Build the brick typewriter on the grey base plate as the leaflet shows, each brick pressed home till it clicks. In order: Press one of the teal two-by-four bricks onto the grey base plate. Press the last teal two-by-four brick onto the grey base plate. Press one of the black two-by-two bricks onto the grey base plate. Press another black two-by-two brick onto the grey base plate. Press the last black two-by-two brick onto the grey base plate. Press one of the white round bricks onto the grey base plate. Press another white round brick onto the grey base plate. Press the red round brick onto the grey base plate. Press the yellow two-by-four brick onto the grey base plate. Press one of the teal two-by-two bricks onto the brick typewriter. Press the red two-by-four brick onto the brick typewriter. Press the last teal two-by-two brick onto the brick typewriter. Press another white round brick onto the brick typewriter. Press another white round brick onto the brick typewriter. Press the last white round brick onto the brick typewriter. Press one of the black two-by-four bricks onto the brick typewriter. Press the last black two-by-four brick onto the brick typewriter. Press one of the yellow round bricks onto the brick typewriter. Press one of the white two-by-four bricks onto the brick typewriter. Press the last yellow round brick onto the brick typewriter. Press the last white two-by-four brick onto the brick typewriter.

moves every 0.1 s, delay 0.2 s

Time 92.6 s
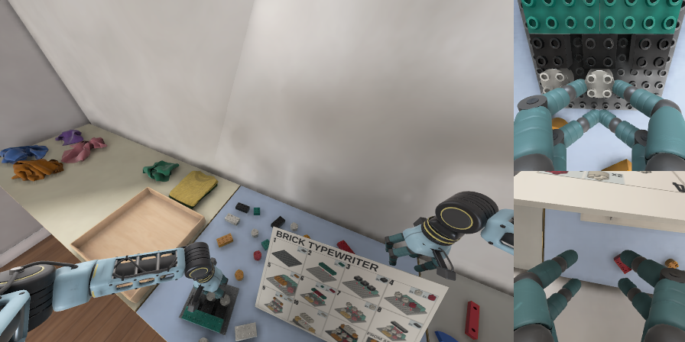C542 R603630300500600500403500525045t519469631i519530631m481530631r481470631e627553230 L463678295504600498404505527024t519520629i519480630m481495626r481505626e397593267

hold
Lt500470485i500544470
hold
R499499500
hold
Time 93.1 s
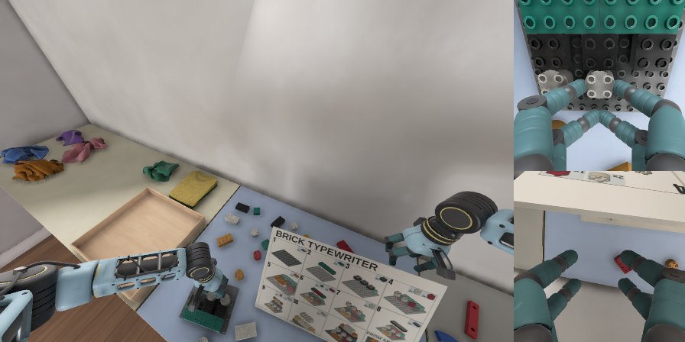C542 R602630300500600500403500525045t519469631i519530631m481530631r481470631e627554231 L463678295504600497404504527023t519520629i519480630m481495626r481505626e397593268

hold
L499504499
L499500499t500477490i500536480m500524484r500477484
L498499499t500492498i500514496m500509496r500491496
L497499500t500501500i500499500m500499500r500501500
L497497500500500496500t500503500i500497500m500497500r500503500
L496494500499499493500t500505500i500496500m500495500r500505500
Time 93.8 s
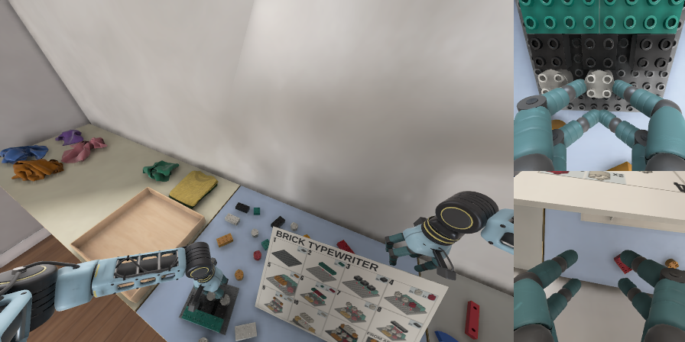C542 R603629300500600500403500525045t519469631i519530631m481530631r481470631e627553230 L463678295504600497404505527025t519520629i519479631m481494627r481505626e397593267

L497488500499499493500t500508501i500495500m500486503r500514503
L498482500499497496500t500508501i500494500m500483503r500517503
L500481501499492499500t500507501i500494500m500482503r500519503
L502482503499487500500t500503501i500496500m500487502r500514502
L505485507498482501500m500491501
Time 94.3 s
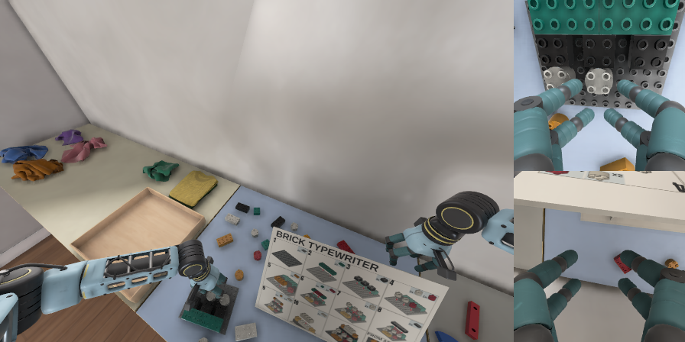C542 R603629300500600500403500525045t519469631i519530631m481530631r481470631e627553230 L463674295510599497404511525041t519529630i519472631m481481629r481519629e394590265

L507487511498479501500m500495501r500505501
L509489514498477501500e509501509
L509492516498476501500e510502510
L510493516498475501500m500499500
L510495517498475501500
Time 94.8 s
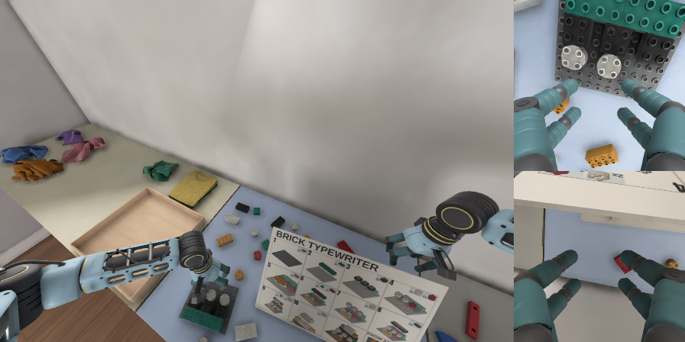C542 R603630300500600500403500525045t519469631i519530631m481530631r481470631e627553230 L465668299510599497401510499045t519531631i519469631m481470631r481530631e395590267

L510494517498475501500
L510495517498476501500
L510495517498476501500
L511495517498476501500
L510495517498476501500
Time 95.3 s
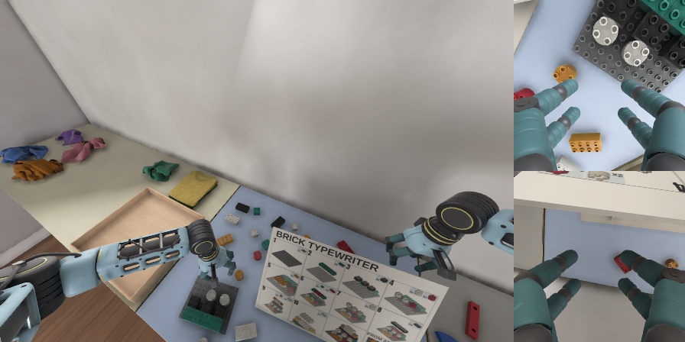C542 R603630300500600500403500525045t519469631i519530631m481530631r481470631e627553230 L469666306510599497407508464045t519531631i519469631m481469631r481531631e401592271

L511496517499476501500
L511497517499476501500
L512498517499476501500
L512499517498476501500
L513499516498475501500
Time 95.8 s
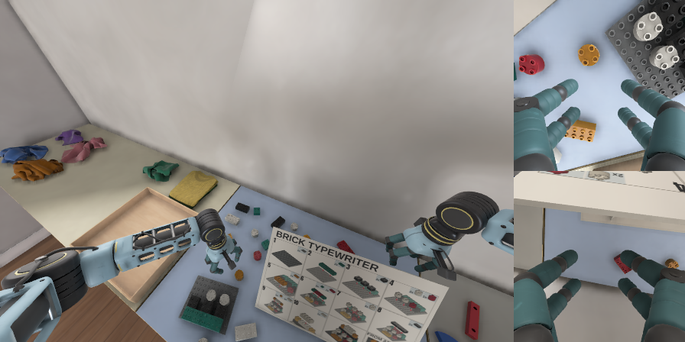C542 R603630300500600500403500525045t519469631i519530631m481530631r481470631e627553230 L475664314509600497427504432045t519531631i519469631m481469631r481531631e407595274

L513500515499475501500
L514501515499475501500
L514502515499476501500
L514503514499476501500e522502509
L515504513499476501500
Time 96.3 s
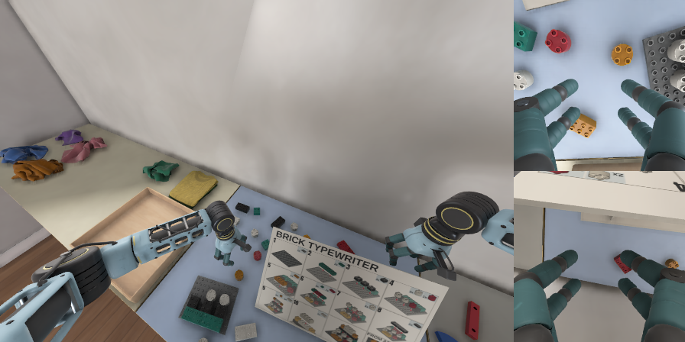C542 R603630300500600500403500525045t519469631i519530631m481530631r481470631e627553230 L480665320508600497451501413045t519531631i519469631m481469631r481531631e415597277

L516505511499476501500
L517507507499476501500
L517508503499476501500
L516510497499476501500
L515511493499476501500
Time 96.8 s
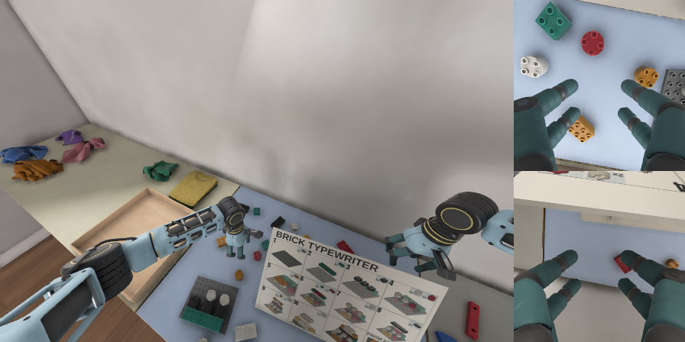C542 R603630300500600500403500525045t519469631i519530631m481530631r481470631e627553230 L486667325507600497484498401045t519531631i519469631m481469631r481531631e424599280

L514512491499476501500
L514511491499476501500
L513511492499479501500
L511509493499482501500
L508507494499486500500
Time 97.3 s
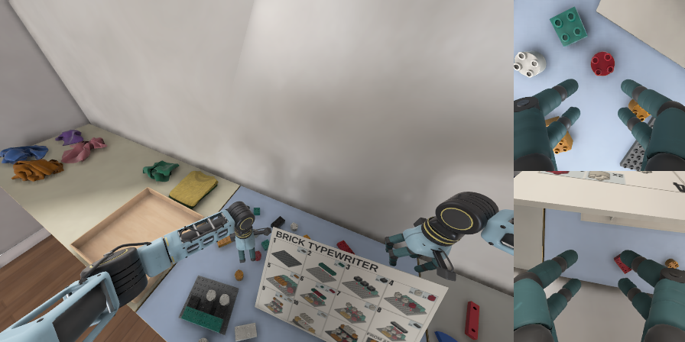C542 R603630300500600500403500525045t519469631i519530631m481530631r481470631e627553230 L493672323506600497518496402045t519531631i519469631m481469631r481531631e430603278

L505505495500490500500
L503502497500494500500
hold
hold
hold
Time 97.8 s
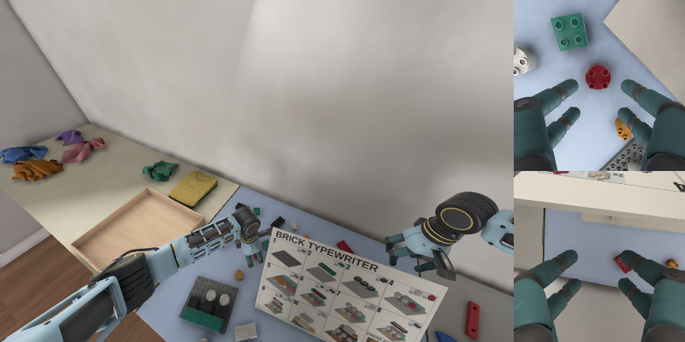C542 R603630300500600500403500525045t519469631i519530631m481530631r481470631e627553230 L496674322506600497534495406045t519531631i519469631m481469631r481531631e433604277

hold
L499506499
L499512500t500496500i500504500m500504500r500497500
L499515500t500493499i500511498m500511498r500489498
L499513500t500497500i500503500m500503500r500497500
L499508499t500491498i500514497m500514497r500486497
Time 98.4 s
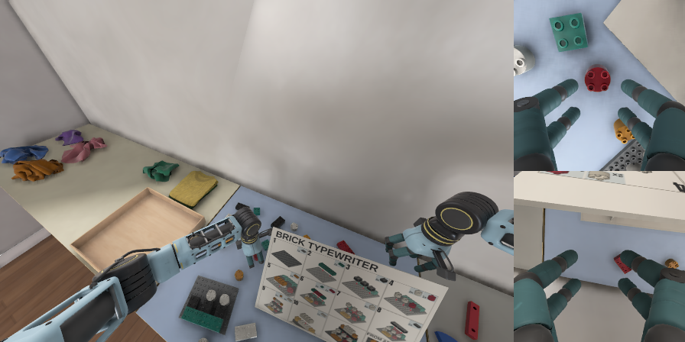C542 R603630300500600500403500525045t519469631i519530631m481530631r481470631e627553230 L496677322506600497534495406039t519528631i519472631m481472631r481528631e434605277

L499504499t500501501i500497501m500497501r500503501
Li500497501m500497501r500503501
Lt500502501i500497502m500502502r500498502
Lt500488497i500518495m500518495r500482495
L499500499t500475490i500536483m500536483r500464483
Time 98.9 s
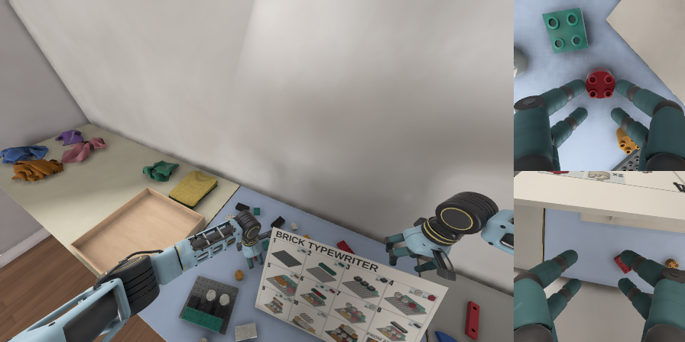C542 R603630300500600500403500525045t519469631i519530631m481530631r481470631e627553230 L496680322506600497534495406035t519526631i519475631m481475631r481525631e435605276

Lt500495500i500504500m500501500r500499500
L499500499t500491497i500514495m500506498r500495498
Lt500482493i500529487m500515493r500486493
Lt500473486i500541475m500530480r500471480
Lt500471485i500544471m500529478r500471478
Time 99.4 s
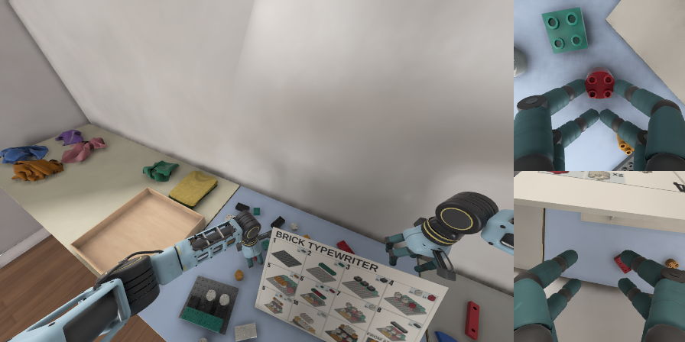C542 R603630300500600500403500525045t519469631i519530631m481530631r481470631e627553230 L496680322506600497534495406026t519521630i519479631m481494626r481507626e435605276

Lt500470485i500546469m500529477r500470477
Lm500529477
Li500546468
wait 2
L499492499
L499486499500501499500
L496483501500504499500e491494506
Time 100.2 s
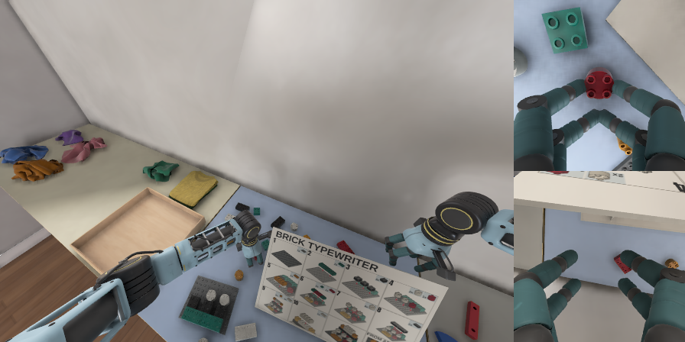C542 R603630300500600500403500525045t519469631i519530631m481530631r481470631e627553230 L496679322506600497534495406024t519520629i519479631m481495626r481505626e435605276

L493485502500508500500
L488488504501514500500
L486489505501518500500
L482490505501522500500
L480489503501524500500
